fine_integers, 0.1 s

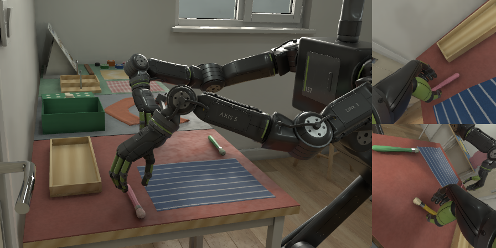R 598 -156 43, 16 4 -99, -32 95 -1, 35, tips 15 22 125, 21 72 126, 4 72 125, -12 73 122, -28 75 109. L 709 184 51, 0 0 -100, -100 -2 0, 35, tips 15 -22 124, 21 -72 126, 4 -72 125, -12 -72 122, -28 -75 109. Base. Camera 874 1030 476, -31 -90 -31, -95 31 4
59818,-15618,4268,-4769,29411,268,3543,1505,2170,12450,2096,7216,12556,408,7211,12536,-1242,7255,12174,-2757,7489,10941,70920,18446,5129,22359,-22006,15,3501,1510,-2183,12447,2096,-7155,12567,413,-7212,12535,-1244,-7244,12165,-2758,-7490,10941,0,0,0

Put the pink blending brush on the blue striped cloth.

59810,-15487,3848,-4769,29414,265,3490,1515,2181,12452,2093,7152,12569,405,7204,12539,-1245,7215,12177,-2750,7473,10941,70971,18506,4703,22451,-21904,2,3489,1519,-2185,12451,2094,-7155,12569,410,-7204,12539,-1247,-7237,12168,-2751,-7473,10941,-14,18,1
